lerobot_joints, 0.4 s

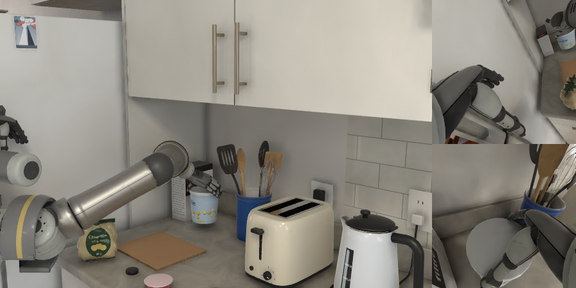R joints -12 124 30 76 -109 68 -55, 738 -576 138, 50 -7 -86, -12 -99 0, 81, tips 13 -21 98, 18 98 99, 3 96 101, -10 92 101, -23 91 83. L joints 170 16 -58 115 104 -106 102, 377 -59 369, 19 -16 -97, -97 13 -21, 81, tips 13 10 103, 18 -89 104, 3 -90 105, -11 -90 102, -24 -88 86. Torso joints 142. Camera -873 -655 596, 98 2 -17, 2 -100 0
{"right_j1.pos": -11.8, "right_j2.pos": 123.6, "right_j3.pos": 30.3, "right_j4.pos": 76.3, "right_j5.pos": -108.6, "right_j6.pos": 67.9, "right_j7.pos": -55.2, "right_grip.pos": 100, "right_thumb_x.pos": 12.9, "right_thumb_y.pos": -20.6, "right_thumb_z.pos": 98.3, "right_index_x.pos": 18.2, "right_index_y.pos": 97.7, "right_index_z.pos": 98.9, "right_middle_x.pos": 3.5, "right_middle_y.pos": 95.6, "right_middle_z.pos": 101.5, "right_ring_x.pos": -10.3, "right_ring_y.pos": 91.9, "right_ring_z.pos": 101.1, "right_little_x.pos": -23.4, "right_little_y.pos": 91.3, "right_little_z.pos": 83.3, "left_j1.pos": 169.7, "left_j2.pos": 15.9, "left_j3.pos": -58.1, "left_j4.pos": 115.2, "left_j5.pos": 103.6, "left_j6.pos": -106.3, "left_j7.pos": 102.2, "left_grip.pos": 100, "left_thumb_x.pos": 12.6, "left_thumb_y.pos": 10.4, "left_thumb_z.pos": 103.3, "left_index_x.pos": 17.7, "left_index_y.pos": -89.0, "left_index_z.pos": 104.3, "left_middle_x.pos": 3.3, "left_middle_y.pos": -89.5, "left_middle_z.pos": 105.2, "left_ring_x.pos": -10.5, "left_ring_y.pos": -90.1, "left_ring_z.pos": 102.1, "left_little_x.pos": -23.6, "left_little_y.pos": -87.9, "left_little_z.pos": 85.7, "t1.pos": 141.6}

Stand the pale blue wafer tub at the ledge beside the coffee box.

{"right_j1.pos": -24.7, "right_j2.pos": 130.6, "right_j3.pos": 33.4, "right_j4.pos": 53.8, "right_j5.pos": -100.1, "right_j6.pos": 62.2, "right_j7.pos": -62.9, "right_grip.pos": 100, "right_thumb_x.pos": 13.4, "right_thumb_y.pos": 15.9, "right_thumb_z.pos": 106.4, "right_index_x.pos": 13.3, "right_index_y.pos": 70.8, "right_index_z.pos": 104.8, "right_middle_x.pos": 6.7, "right_middle_y.pos": 81.6, "right_middle_z.pos": 103.7, "right_ring_x.pos": -9.3, "right_ring_y.pos": 87.5, "right_ring_z.pos": 102.7, "right_little_x.pos": -23.4, "right_little_y.pos": 91.3, "right_little_z.pos": 83.3, "left_j1.pos": 169.6, "left_j2.pos": 15.9, "left_j3.pos": -58.1, "left_j4.pos": 115.2, "left_j5.pos": 103.6, "left_j6.pos": -106.3, "left_j7.pos": 102.3, "left_grip.pos": 100, "left_thumb_x.pos": 12.6, "left_thumb_y.pos": 10.4, "left_thumb_z.pos": 103.3, "left_index_x.pos": 17.7, "left_index_y.pos": -89.0, "left_index_z.pos": 104.3, "left_middle_x.pos": 3.3, "left_middle_y.pos": -89.5, "left_middle_z.pos": 105.2, "left_ring_x.pos": -10.5, "left_ring_y.pos": -90.1, "left_ring_z.pos": 102.1, "left_little_x.pos": -23.6, "left_little_y.pos": -87.9, "left_little_z.pos": 85.7, "t1.pos": 141.8}
